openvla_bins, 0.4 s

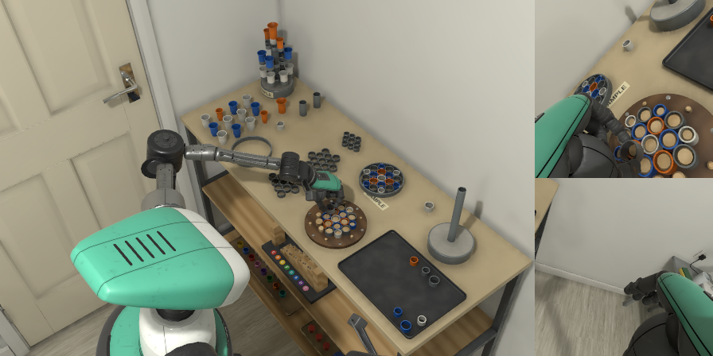R 276 415 1153, 8 70 71, 97 -22 11, 96, tips 15 -12 123, 21 106 124, 4 106 125, -13 107 122, -28 104 102. L 183 82 1759, 11 69 71, -94 31 -16, 12, tips 15 -28 124, 16 -65 125, 6 -45 64, -10 -42 57, -22 -41 52. Base. Camera 1395, -8 -70 -71

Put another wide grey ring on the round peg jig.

128 128 128 128 128 128 255 128 128 128 128 128 128 128 128 128 128 128 128 128 128 128 121 120 144 128 128 128 0 128 128 128 128 128 128 128 128 128 128 128 128 128 128 128 128 128 128
